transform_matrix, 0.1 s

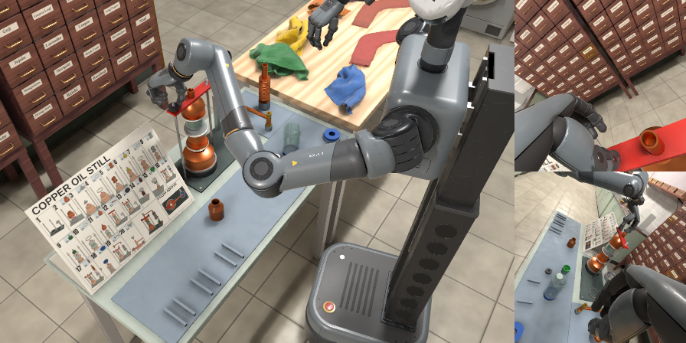R 365 -301 1118, 0 0 -100, 67 74 1, 9, tips 17 34 123, 25 60 124, 6 59 125, -13 40 67. L 705 95 1100, 0 0 -100, -100 4 0, 33, tips 26 -24 123, 26 -73 124, 6 -74 125, -13 -40 67. Base. Camera 137 992 1956, 22 -63 -74, -95 -32 0
right matrix: -0.742 0.670 0.003 0.365 0.670 0.742 0.005 -0.301 0.001 0.006 -1.000 1.118; gripper: 0.009; thumb: 0.017 0.034 0.123; index: 0.025 0.060 0.124; middle: 0.006 0.059 0.125; ring: -0.013 0.040 0.067
left matrix: -0.038 -0.999 0.000 0.705 -0.999 0.038 0.002 0.095 -0.002 0.001 -1.000 1.100; gripper: 0.033; thumb: 0.026 -0.024 0.123; index: 0.026 -0.073 0.124; middle: 0.006 -0.074 0.125; ring: -0.013 -0.040 0.067
base: 0.000 0.000 0.000

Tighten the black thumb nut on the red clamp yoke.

right matrix: -0.742 0.670 0.004 0.366 0.670 0.742 0.000 -0.296 -0.003 0.003 -1.000 1.119; thumb: 0.017 0.033 0.123; index: 0.025 0.060 0.125; ring: -0.013 0.040 0.066
left matrix: -0.029 -1.000 -0.001 0.716 -1.000 0.029 0.002 0.122 -0.002 0.001 -1.000 1.099; gripper: 0.040; thumb: 0.013 -0.017 0.124
base: 0.000 0.000 -0.002
